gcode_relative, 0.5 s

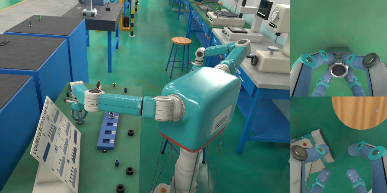R 330 -514 116, 0 1 -100, -92 -40 -1, 42, tips 0 -28 123, 28 0 123, 0 27 123, -28 0 123. L 584 357 39, 1 0 -100, 95 -32 1, 21, tips 0 17 123, 17 0 123, 0 -18 123, -18 0 123. Base. Camera -486 1023 936, 56 -66 -51, -73 -68 7

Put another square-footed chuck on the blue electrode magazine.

T2 G91 G1 X-11.7 Y-36.7 Z54.3 A0.0 B0.2 C-6.7 S3.7
T2 M100 (thumb) 0.0 -15.5 -13.5
T2 M100 (index) -19.3 0.0 -19.7
T2 M100 (middle) 0.0 19.3 -20.0
T2 M100 (ring) 20.2 0.0 -20.4
